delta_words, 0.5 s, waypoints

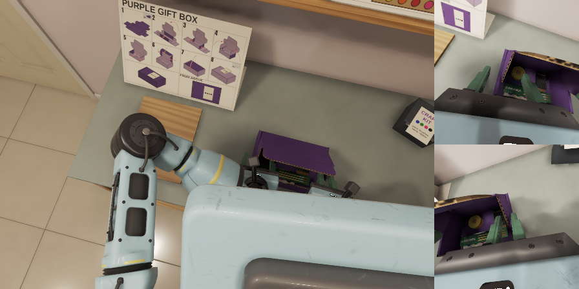R 320 851 184, 21 62 75, 96 3 -29, 20. L 127 848 237, 18 63 76, 98 -3 -21, 68. Base. Camera 977, 0 95 32, 100 0 0

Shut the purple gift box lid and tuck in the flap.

R left 2 up 5 near 8 L left 3 up 6 near 10 tipaway 0 open 10
